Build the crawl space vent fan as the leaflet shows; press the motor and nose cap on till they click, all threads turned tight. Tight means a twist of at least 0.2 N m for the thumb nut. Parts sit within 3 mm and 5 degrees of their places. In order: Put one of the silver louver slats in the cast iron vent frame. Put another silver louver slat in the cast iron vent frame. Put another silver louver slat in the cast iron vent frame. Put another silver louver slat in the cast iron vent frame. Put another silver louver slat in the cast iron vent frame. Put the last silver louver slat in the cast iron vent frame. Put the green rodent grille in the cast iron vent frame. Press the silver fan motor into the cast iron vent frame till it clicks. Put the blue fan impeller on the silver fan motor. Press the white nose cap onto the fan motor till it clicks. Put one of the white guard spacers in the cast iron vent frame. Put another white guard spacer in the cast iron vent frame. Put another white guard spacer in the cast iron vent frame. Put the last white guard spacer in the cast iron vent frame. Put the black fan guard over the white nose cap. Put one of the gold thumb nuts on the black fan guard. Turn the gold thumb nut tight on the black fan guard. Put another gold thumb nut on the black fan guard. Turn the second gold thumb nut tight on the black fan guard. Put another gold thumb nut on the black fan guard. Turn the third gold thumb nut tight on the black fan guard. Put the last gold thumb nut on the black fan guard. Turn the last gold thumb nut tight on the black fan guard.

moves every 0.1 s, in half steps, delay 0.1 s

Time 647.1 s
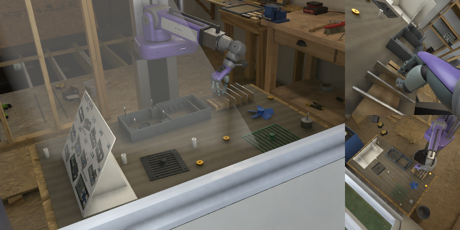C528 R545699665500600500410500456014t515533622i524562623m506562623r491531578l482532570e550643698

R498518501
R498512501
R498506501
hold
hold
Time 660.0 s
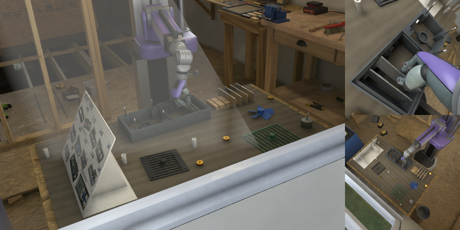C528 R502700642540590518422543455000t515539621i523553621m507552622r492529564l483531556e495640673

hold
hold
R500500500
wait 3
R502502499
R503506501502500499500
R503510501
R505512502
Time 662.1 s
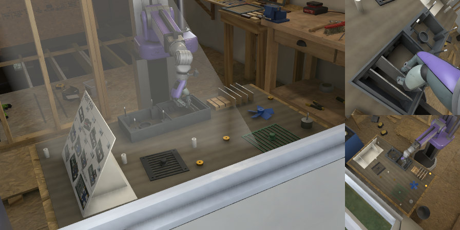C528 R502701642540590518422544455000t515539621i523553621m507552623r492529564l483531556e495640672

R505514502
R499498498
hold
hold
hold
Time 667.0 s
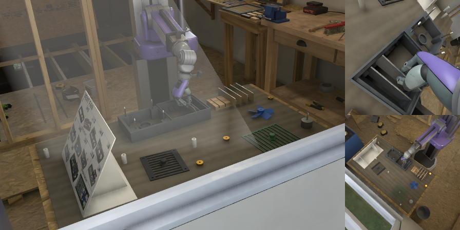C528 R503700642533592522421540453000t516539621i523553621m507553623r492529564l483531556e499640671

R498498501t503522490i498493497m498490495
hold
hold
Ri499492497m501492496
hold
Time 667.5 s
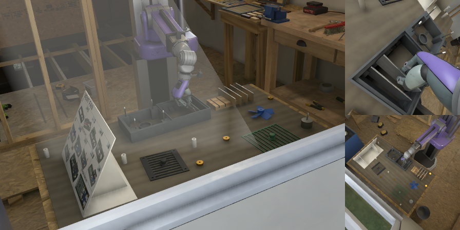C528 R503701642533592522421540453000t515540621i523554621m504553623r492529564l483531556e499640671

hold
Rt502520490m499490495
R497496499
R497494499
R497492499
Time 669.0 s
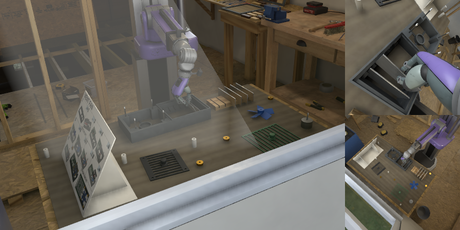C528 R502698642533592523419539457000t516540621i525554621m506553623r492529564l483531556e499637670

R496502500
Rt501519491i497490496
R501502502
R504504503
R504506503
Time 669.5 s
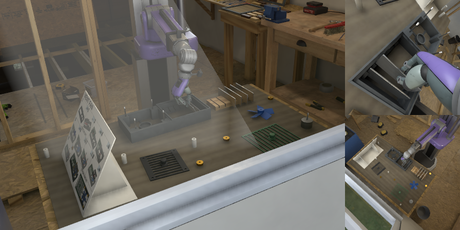C528 R503699642533592523419539456000t516540621i524554621m506553623r492529564l483531556e500638670

R502508504
R502508504
R498496501
hold
hold
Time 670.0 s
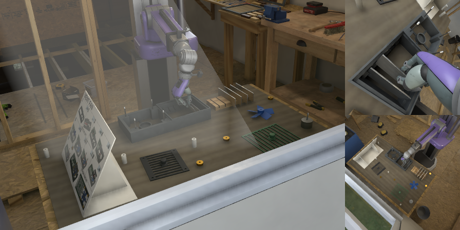C528 R503699642533592523419539456000t516541621i524555621m506554623r492529564l483531556e500639670

hold
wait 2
R501500502
R501506502
R504508503
R498498501
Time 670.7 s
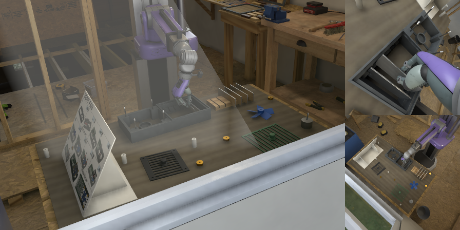C528 R503700642532592522419539456000t516541621i524555621m506554623r492529564l483531556e500639670

Rt500518492i497489496m500489495
hold
hold
hold
Rm498488494
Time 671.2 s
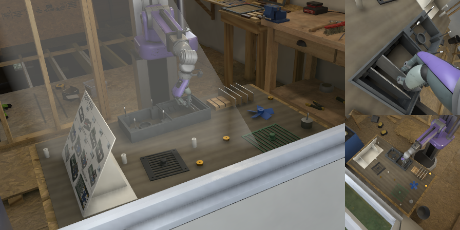C528 R503699642533592523419539456000t515540621i523554621m508554624r492529564l483531556e500639670

hold
R501502502
R504506503
R506510504499500498500
R500498500500500500500m496488493
hold
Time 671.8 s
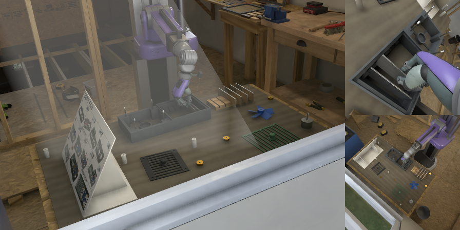C528 R503700642533592522419540456000t515540621i523554621m509553623r492529564l483531556e500639670

hold
Rt503519491m499488494
hold
hold
hold
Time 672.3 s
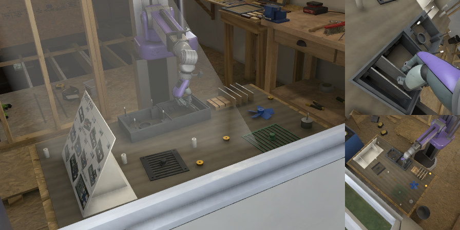C528 R503700642532592522419539456000t515540621i523554621m508554623r492529564l483531556e500639670

R496494502499500498500m497487493
R496488500
R492482497
R489480496
R489478496
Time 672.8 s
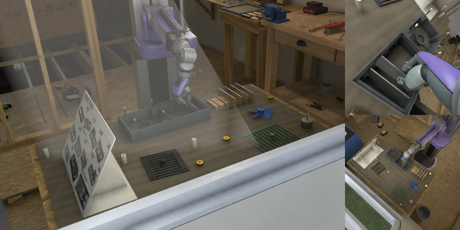C528 R502697642533592522419540456000t515540621i523554621m509553623r492529564l483531556e499637670

R489476496m496486492
R489476496
R490478498
R490482498t504519492m500489495
R492484497
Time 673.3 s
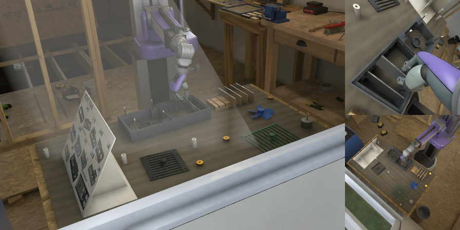C528 R500691641533592522419540456000t514540621i523554621m505553623r492529564l483531556e497633669

R495488498
R496490500t502519491m498487493
hold
Rm496486492
hold
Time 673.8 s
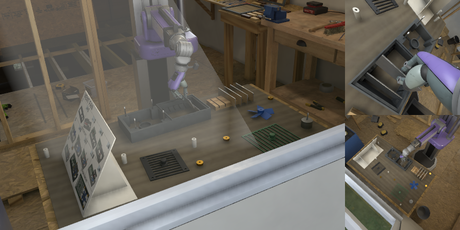C528 R499689640533592522419540456000t516540622i523554621m509553623r492529564l483531556e496630669

hold
Ri498491496m498488493
hold
hold
R498500501501498502500i498491497m496486493
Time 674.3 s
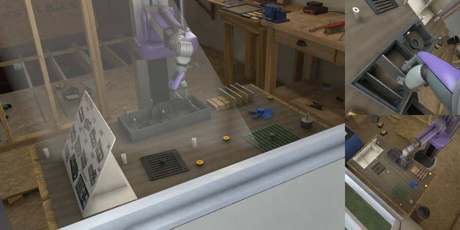C528 R499689640533592522419540456000t516540622i523554621m509553623r492529564l483531556e496631669

R500502500502492504500
R502502499500490504500
R503502501500488504500t502519491m498489493
R501504502
R501506502501496502500m499490494
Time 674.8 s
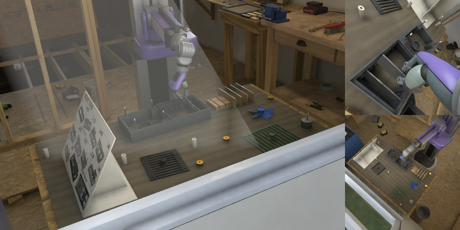C528 R499690640528593525422537450000t515539622i523554621m506552623r492529564l483531556e498631669

R504508503
R504508500
R504508498
R503508501497500499500
R502508504
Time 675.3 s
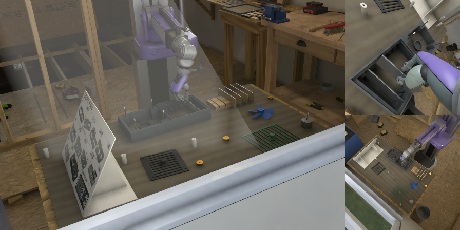C528 R500693640527593526422537450000t515540622i523554621m507553623r492529564l483531556e499633668

R503506505496502497500
R501506506494504496500
R501508506494504496500
R501508506495502498500
R503508505497502499500
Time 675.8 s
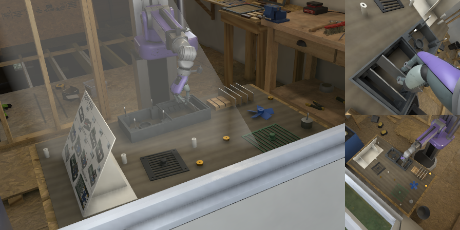C528 R501695641530593521422536450000t515540622i523554621m507553623r492529564l483531556e499636671

R502508504
R502508504
R504508503
R504510503
R504510503
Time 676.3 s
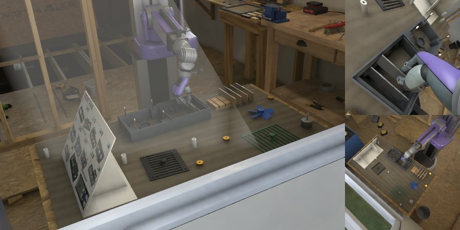C528 R502698642530593520421536450000t515540622i523554621m507553623r492529564l483531556e500638673

R502508504
R502508504
R504508503
R504508503
R498498501
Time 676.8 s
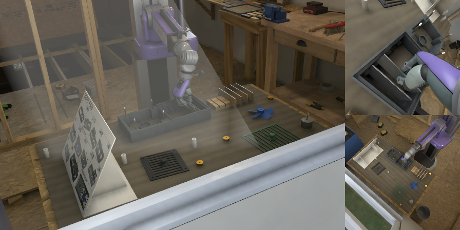C528 R503701642530593520421536450000t515540621i523554621m507553623r492529564l483531556e500640673

hold
hold
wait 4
R498496501
R497494499
R495492498
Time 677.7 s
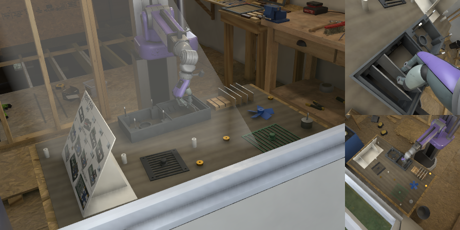C528 R503700642530593520421536450000t515540621i523554621m507553623r492529564l483531556e500640673

R495490498
R496490500
R496490500
R496490500
R496490500
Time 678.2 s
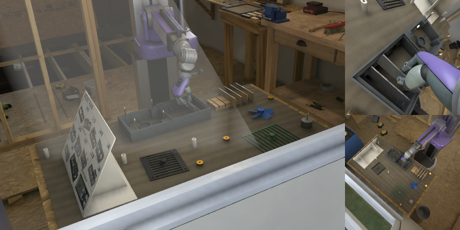C528 R502698642530593520421536450000t515540621i523554621m507553623r492529564l483531556e500638673

R495492498
R493494499500502500500
R492498497500504500500
R490500498503506501500
R490502498503506501500
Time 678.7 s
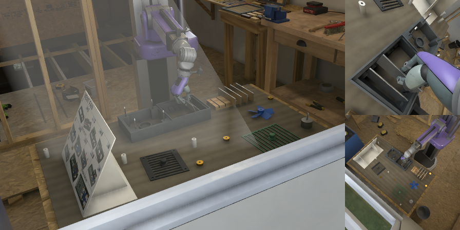C528 R501697641530593520421536451000t515540621i523554621m507553623r492529564l483531556e499637672

R490502498503506501500
R493504499
R498506501
R504508503
R504508503
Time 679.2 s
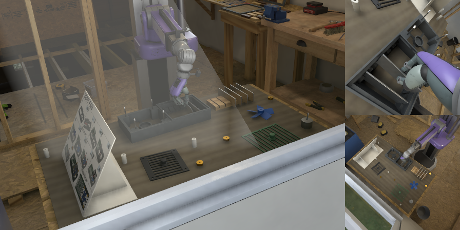C528 R500698641531593520419537455000t515540621i523554621m507553623r492529564l483531556e498638670

R502506504
R498498501t501518492i498490496m499490495
hold
hold
Rm498489494
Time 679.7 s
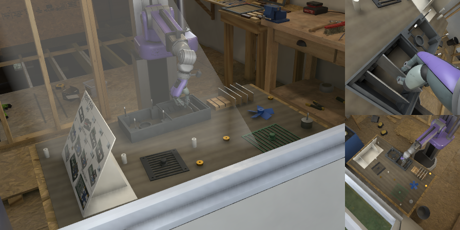C528 R500699641530593520419537455000t515540621i524554621m507553623r492529564l483531556e499639671

hold
hold
R496494500
R495488498
R492482497t501519492m497488494
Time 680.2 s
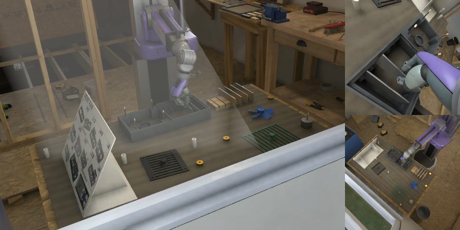C528 R500699641530593520419537455000t516540621i524554621m508553623r492529564l483531556e499639670

R489478496
R489476496
R489476496
R490478498
R492482497
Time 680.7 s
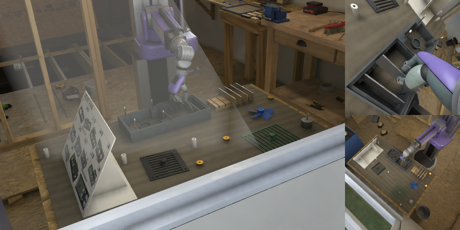C528 R498694640531593520419537455000t516539622i524554621m509553623r492529564l483531556e497634670

R495486498
R495490498
R496494500t502519491i498492497m496487493
hold
hold
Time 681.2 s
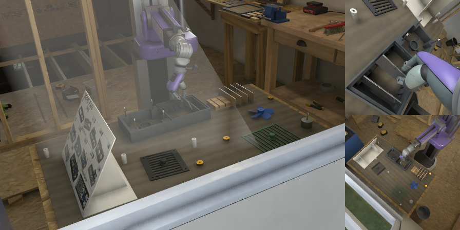C528 R497691639531593520419537455000t516539622i524554621m509553623r492529564l483531556e496632669

hold
hold
R499498503498496501500
R501500502496488502500
R503500501496482502500
R503500501496480502500
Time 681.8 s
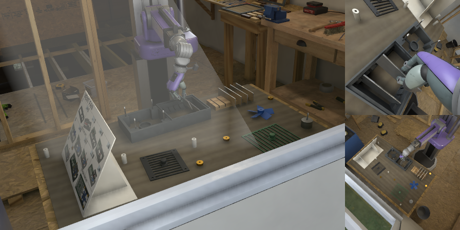C528 R497691639529593520420535451000t516539622i524554621m509553623r492529564l483531556e496632670

R501498502494480501500
R501498502494480501500
R503502501496486502500
R503506501498494501500
R503508501
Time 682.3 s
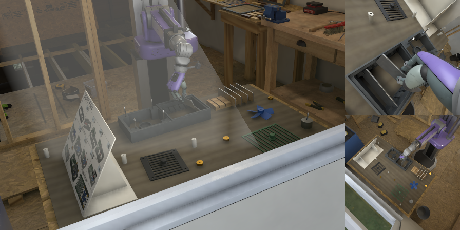C528 R497691640524595522429532437000t516539622i524554621m509553623r492529564l483531556e496633673

R504506500
R504506500
R503508501
R502510504497500499500
R503508505496502497500
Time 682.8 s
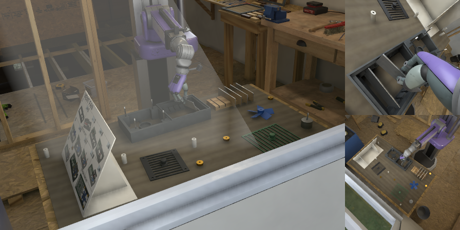C528 R499694639524595521430532436000t516539622i524554621m509553623r492529564l483531556e497635673

R501508506494502496500
R501508506494502496500
R501508506495504498500
R503508505
R502508504
